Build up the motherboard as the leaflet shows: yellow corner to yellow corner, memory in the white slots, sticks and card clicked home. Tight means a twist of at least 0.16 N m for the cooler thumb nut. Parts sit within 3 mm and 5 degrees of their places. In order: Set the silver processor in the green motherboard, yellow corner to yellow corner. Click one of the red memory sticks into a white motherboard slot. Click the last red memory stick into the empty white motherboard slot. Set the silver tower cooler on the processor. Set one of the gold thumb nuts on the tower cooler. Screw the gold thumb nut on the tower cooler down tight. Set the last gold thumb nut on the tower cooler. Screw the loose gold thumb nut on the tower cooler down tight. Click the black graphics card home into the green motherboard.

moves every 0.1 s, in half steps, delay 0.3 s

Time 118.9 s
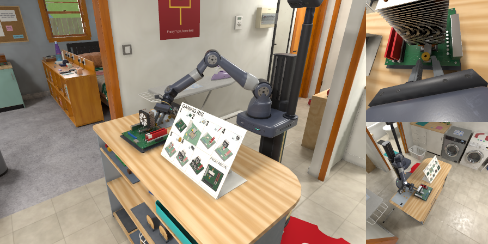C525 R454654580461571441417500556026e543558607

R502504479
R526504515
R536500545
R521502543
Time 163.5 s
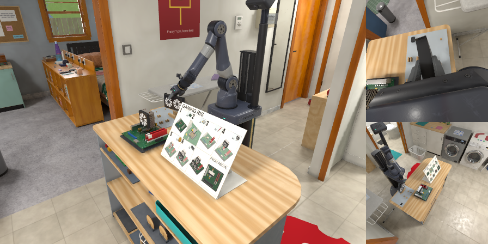C525 R475629635443572540562506578030e552518633

R499488482498464499500
R499488482500464500500
R498486484501464503500
R500488485501464503500
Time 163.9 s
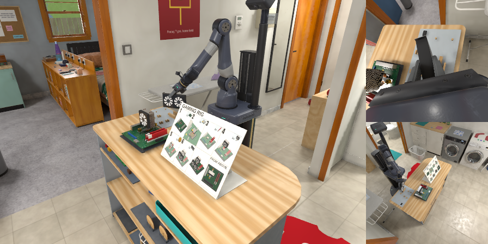C525 R474626632434572521538508592030e560515638

R501488483501464503500
R501488483501464503500
R500488485503464503500
R502488486503466503500
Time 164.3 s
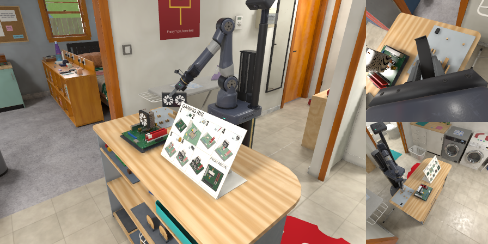C525 R474623628431572502511508599030e566514641

R502486484505466504500
R502486484504464506500
R501488483504464506500
R501486483504464506500
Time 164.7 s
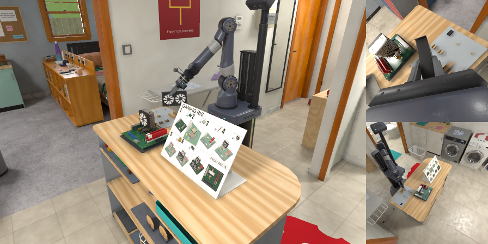C525 R474620625431571486487506599030e569514643

R503486482505466504500
R502494484503468503500
R502506486504472502500
R502514490503480499500
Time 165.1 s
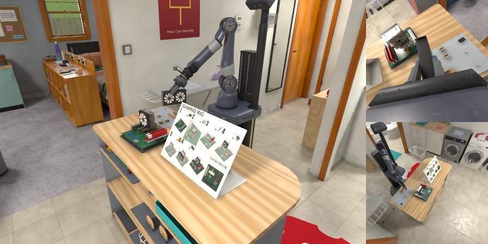C525 R474617621434569470461502592030e570514644

R502518494502490496500
R503514499500496496500
hold
R501500503500500500500
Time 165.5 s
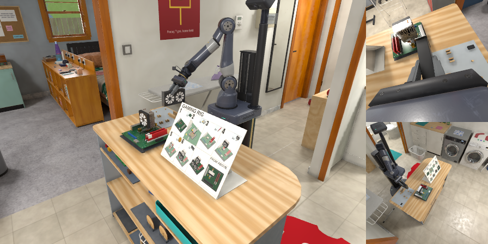C525 R475617617442569457440499580030e567514644

R499500502
hold
hold
hold
B499501499
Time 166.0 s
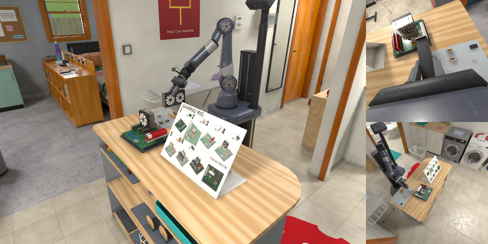C525 R475619617444570456438500579030e565514644

B498505496
B496511492
B493518488
B491524484
B489529480
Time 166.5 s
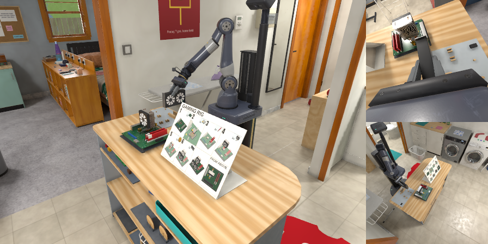C525 R476619618443570456439500579030e566514644

B487533476
B485538473
B483544469
B482548466
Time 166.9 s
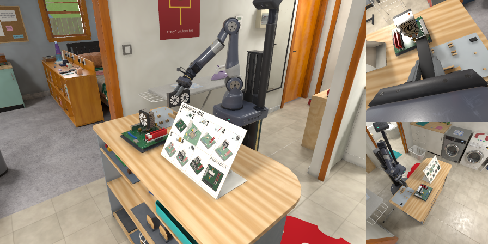C525 R484619617441570459443500582030e574514639

B481552463
B479557460
B478560459
B477562456
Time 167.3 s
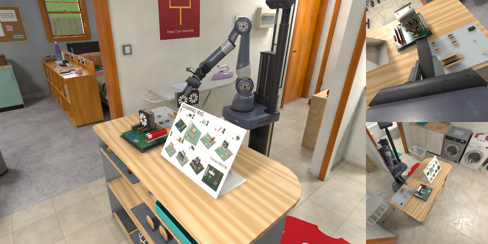C525 R499619616437570465452500588030e590514630

B477563455
B477566454
B476568453
B476568452
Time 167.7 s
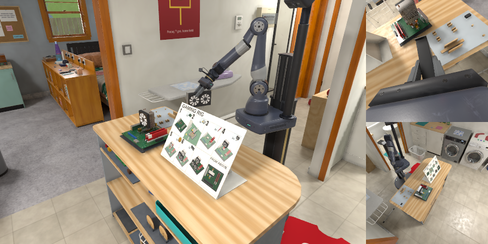C525 R519619612433570474464500593030e610514614

B475569451
B475569452
B475568453
B476566454
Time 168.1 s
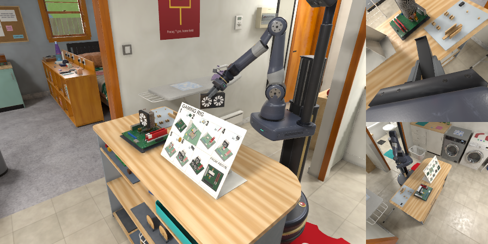C525 R539618605430570484477500597030e630514594

B477563455
B478562456
B479558459
B479556461
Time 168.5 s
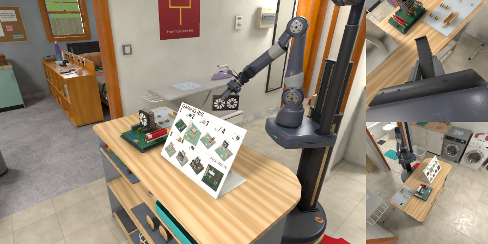C525 R557618596429570493490500599030e647514571

B480552463
B483546467
B484543470
B486537474
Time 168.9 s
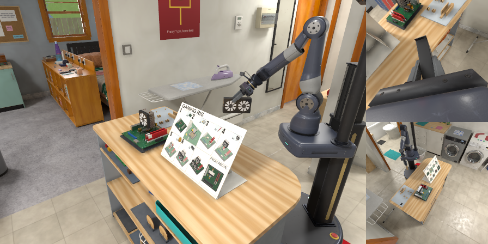C525 R574618583428570503504500600030e659514548

B487533477
B490527481
B492522484
B494515489
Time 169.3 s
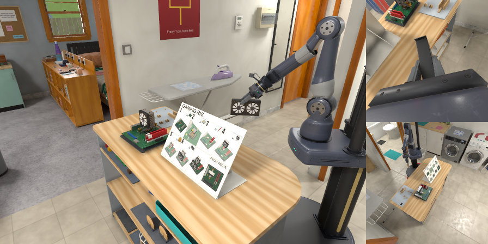C525 R584618575429570509513500599030e666514531

B496510493
hold
B499501499
hold
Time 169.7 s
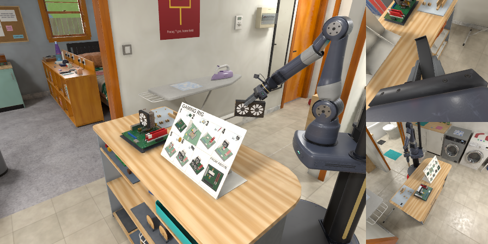C525 R588618570429570512517500599030e669514522

B499502499
B499503498
B499504497
B498505497
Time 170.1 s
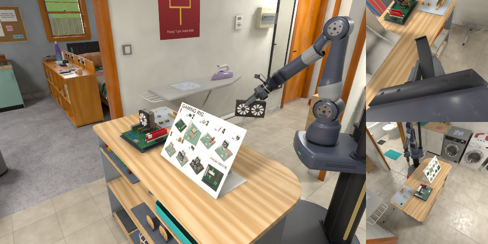C525 R589619570429570512517500599030e669514521

B498506496
B497506496
B497506495
B497507495
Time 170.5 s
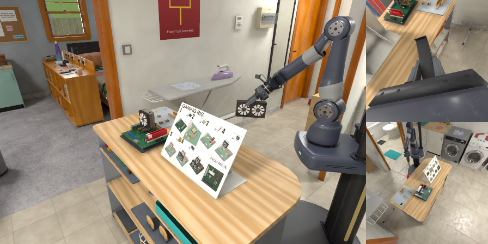C525 R590619569429570513518500598030e669514520

B497508494
B497509494
B497509494
B496509494
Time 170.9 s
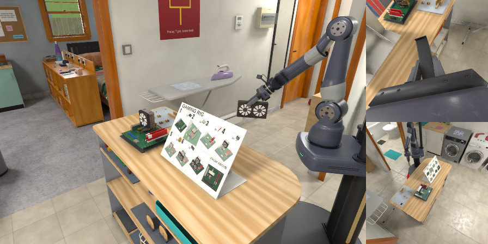C525 R592619567430570514519500598030e670514517

B496510493
B496510493
B496510493
B496510493
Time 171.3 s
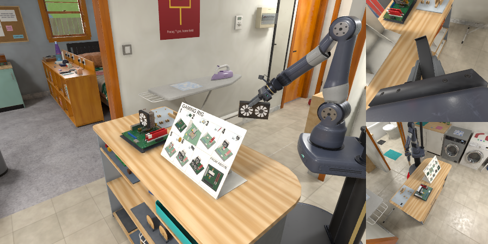C525 R593619565430570515521500598030e671514513

B496510493
B496510493
B496509493
B496509493
